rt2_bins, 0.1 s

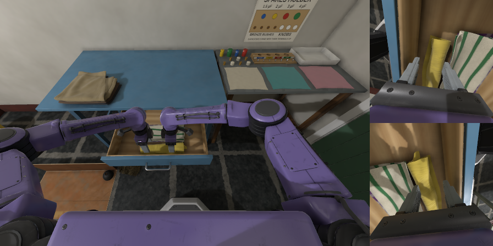R 432 67 756, -12 3 -99, -99 -1 12, 54. L 430 194 756, -13 -4 -99, 99 1 -13, 54. Base. Head 0 55. Camera 122 0 1398, 57 0 -82, 0 -100 0

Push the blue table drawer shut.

0 127 126 135 128 128 128 109 128 130 136 128 128 128 107 128 128 128 128 128
